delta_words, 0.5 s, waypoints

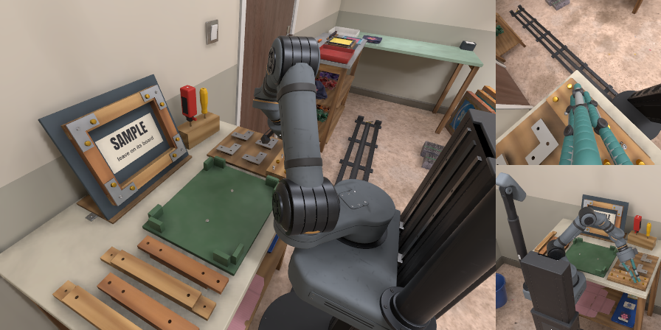R 243 535 827, 56 74 37, 78 -33 -53, 16. Base. Camera 582, 4 62 79, 100 -7 0

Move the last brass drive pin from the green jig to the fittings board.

R left 6 down 6 near 4 tipaway 0 close 2 B500500500
